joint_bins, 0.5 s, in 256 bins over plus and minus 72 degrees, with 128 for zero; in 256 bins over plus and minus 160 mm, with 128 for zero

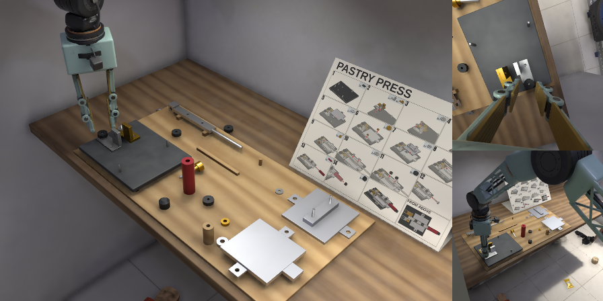R joints -11 55 78 0 47 128, 947 177 93, 1 0 -100, -89 45 -1, 39. Torso joints 153. Base. Camera 382 -864 844, 56 57 -60, 71 -70 0

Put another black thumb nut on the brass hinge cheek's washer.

130 129 121 129 134 60 57 128 128 128 128
